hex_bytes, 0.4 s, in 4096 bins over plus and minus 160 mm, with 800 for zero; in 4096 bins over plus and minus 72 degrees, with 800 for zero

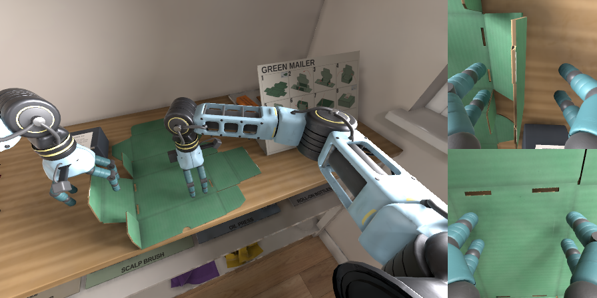R -93 464 345, 0 100 0, 37 0 -93, 99, tips 19 -58 131, 19 57 131, -19 57 131, -19 -57 131. L -320 393 257, 0 100 0, -91 0 -41, 81, tips 19 49 131, 19 -48 131, -19 -49 131, -19 49 131. Base. Camera 491, 0 71 71, 100 0 0

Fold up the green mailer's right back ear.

8BE72E6F97F77F188B52380089680780075F80080076580080089C8007ED78359D8018038E346B800800800800800800800800800800800800800800800
